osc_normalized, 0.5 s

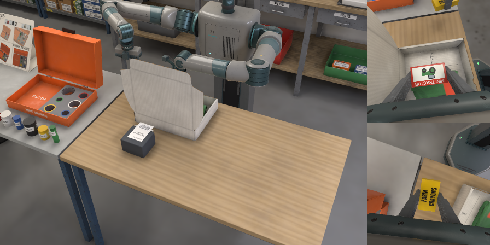R 399 -404 916, 0 1 -100, -17 99 1, 49. L 497 -141 929, -1 -42 -91, -100 1 1, 88. Base. Camera 1899 699 2183, -66 -35 -66, -45 89 -3

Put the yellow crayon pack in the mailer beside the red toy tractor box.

[0.000, 0.000, 0.000, 0.000, 0.000, 0.000, 0.38, 0.075, -0.321, -0.195, 0.000, 0.000, 0.000, -0.24, 0.000, 0.000, 0.000]
